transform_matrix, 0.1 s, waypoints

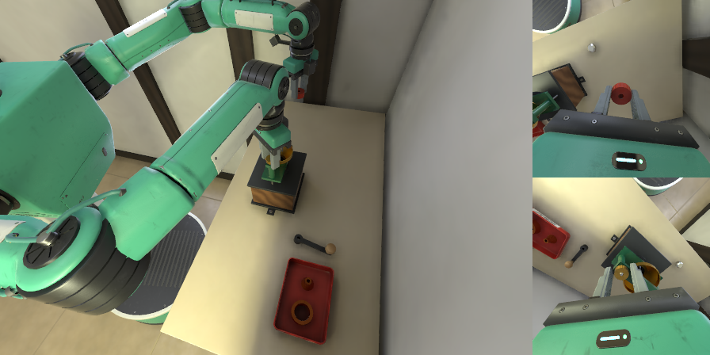R 642 20 1018, 0 0 -100, -60 80 0, 33. L 718 330 1002, -1 0 -100, 66 75 -1, 35. Base. Camera 688 -379 1474, -9 60 -80, 100 7 -6
right matrix: -0.801 -0.599 0.001 0.642 -0.599 0.801 -0.004 0.020 0.001 -0.004 -1.000 1.018; gripper: 0.033
left matrix: -0.753 0.657 -0.008 0.718 0.657 0.753 -0.003 0.330 0.004 -0.007 -1.000 1.002; gripper: 0.035
base: 0.000 0.000 0.000

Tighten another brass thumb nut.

right matrix: -0.865 -0.502 0.000 0.642 -0.502 0.865 -0.005 0.020 0.003 -0.005 -1.000 1.018; gripper: 0.000
left matrix: -0.753 0.657 -0.008 0.718 0.658 0.753 -0.003 0.330 0.004 -0.007 -1.000 1.002; gripper: 0.025
